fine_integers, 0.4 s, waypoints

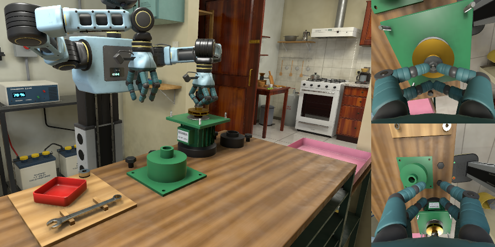R 445 -173 1125, 1 0 -100, -99 10 -1, 25, tips 19 -21 131, 19 21 131, -19 21 131, -19 -21 131. L 471 105 1059, 0 0 -100, -96 28 0, 9, tips 19 13 109, 19 -12 109, -19 -7 109, -19 7 110. Base. Camera 1072 -701 1253, -63 74 -25, 76 65 3
44452,-17263,112475,-21044,23259,-45,2534,1866,-2084,13107,1857,2070,13117,-1857,2114,13131,-1857,-2072,13130,47083,10506,105914,18855,-25116,14,870,1852,1250,10912,1857,-1240,10901,-1857,-707,10949,-1857,700,10950,0,0,0

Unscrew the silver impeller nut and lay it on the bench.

44435,-17263,112491,-21040,23253,-40,2533,1866,-2055,13118,1857,2101,13152,-1857,2152,13139,-1857,-2072,13137,46367,10563,105908,23128,-21246,15,0,1852,853,10712,1857,-742,10701,-1857,-447,10630,-1857,440,10631,-2,-3,-1
